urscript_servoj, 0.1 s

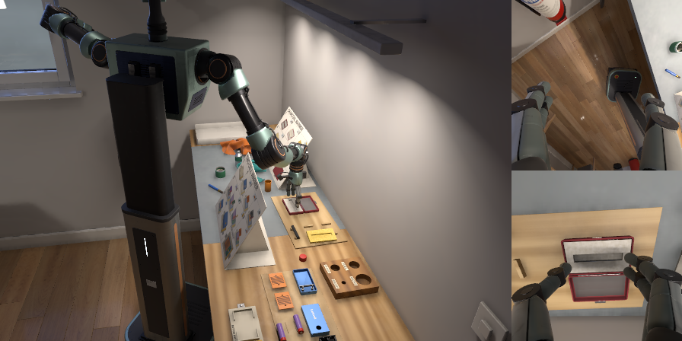R joints -15 35 86 35 -72 -36, 321 -447 54, 0 0 -100, 83 56 0, 77, tips 0 -46 146, 12 48 147, -12 48 147. L joints -23 111 128 -88 59 -48, 367 376 373, 0 0 -100, 0 -100 0, 126, tips 0 75 145, 12 -74 147, -12 -74 147. Torso joints 925. Base. Camera -1196 -839 1061, 82 31 -49, 36 -93 1
servoj([-0.2697, 0.6038, 1.5095, 0.6176, -1.2498, -0.6348]) # right
rq_move(100) # right
set_thumb([0.000, -0.046, 0.146]) # right
set_index([0.012, 0.048, 0.147]) # right
set_middle([-0.012, 0.048, 0.147]) # right
servoj([-0.4024, 1.9445, 2.2356, -1.5434, 1.0293, -0.8363]) # left
rq_move(0) # left
set_thumb([0.000, 0.075, 0.145]) # left
set_index([0.012, -0.074, 0.147]) # left
set_middle([-0.012, -0.074, 0.147]) # left
set_torso([0.925])
set_base([0.000, 0.000, 0.0000])

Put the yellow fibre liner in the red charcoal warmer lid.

servoj([-0.2694, 0.6065, 1.5152, 0.6198, -1.2578, -0.6314]) # right
rq_move(101) # right
set_thumb([0.000, -0.047, 0.146]) # right
set_index([0.012, 0.046, 0.147]) # right
set_middle([-0.012, 0.046, 0.147]) # right
servoj([-0.4101, 1.9579, 2.2349, -1.5384, 1.0160, -0.8346]) # left
set_base([0.000, 0.000, -0.0001])
